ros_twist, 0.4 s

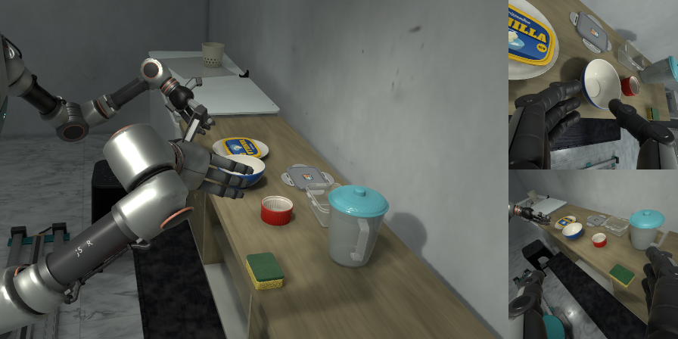R 525 -414 328, 57 70 -43, 72 -68 -15, 126, tips 0 -75 145, 23 74 147, 0 74 147, -23 74 147. L 675 229 160, 64 -47 -60, -3 -80 60, 35, tips 0 29 144, 23 -24 146, 0 -24 146, -23 -24 146. Base. Camera 340 -1205 717, 30 85 -43, 95 -30 7

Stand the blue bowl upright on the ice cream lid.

right_twist: {linear: {x: 0.000, y: 0.000, z: 0.000}, angular: {x: 0.00, y: 0.00, z: 0.00}}
right_gripper: {position: 0.126}
right_thumb: {thumb_x: 0.000, thumb_y: 0.000, thumb_z: 0.000}
right_index: {index_x: 0.000, index_y: 0.000, index_z: 0.000}
right_middle: {middle_x: 0.000, middle_y: 0.000, middle_z: 0.000}
right_ring: {ring_x: 0.000, ring_y: 0.000, ring_z: 0.000}
left_twist: {linear: {x: 0.060, y: -0.056, z: -0.067}, angular: {x: -0.12, y: 0.34, z: 0.40}}
left_gripper: {position: 0.036}
left_thumb: {thumb_x: 0.000, thumb_y: 0.005, thumb_z: 0.003}
left_index: {index_x: 0.000, index_y: -0.010, index_z: 0.003}
left_middle: {middle_x: 0.000, middle_y: -0.010, middle_z: 0.003}
left_ring: {ring_x: 0.000, ring_y: -0.010, ring_z: 0.003}
cmd_vel: {linear: {x: 0.000, y: 0.000}, angular: {z: 0.000}}
